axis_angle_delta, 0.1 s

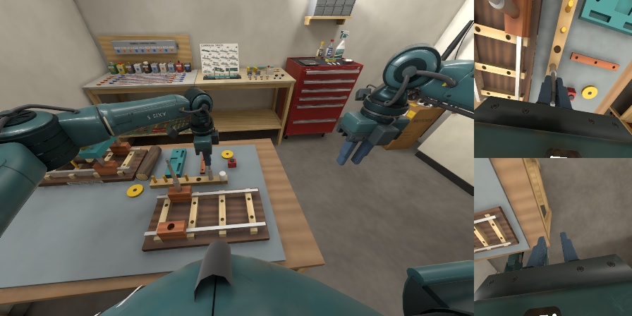R 378 -322 237, 0 0 -100, -2 -100 0, 30. L 523 53 131, 0 0 -100, 100 0 0, 9. Base. Camera 112 -8 511, 73 -7 -67, -10 -100 0

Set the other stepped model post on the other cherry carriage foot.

left position: 0.0 0.0 1.9; gripper: 0.0
base: 0.0 0.0 0.0
